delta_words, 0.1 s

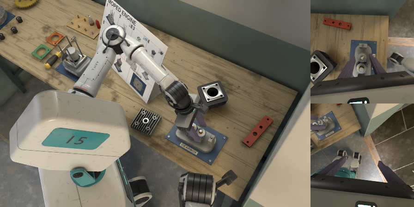R 20 911 171, 0 100 0, 35 0 -93, 128. L 53 1117 514, 30 95 -13, -39 0 -92, 55. Base. Camera 1202, -9 86 50, 99 11 0

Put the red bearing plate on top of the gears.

L right 1 up 11 ccw 1 B500500500
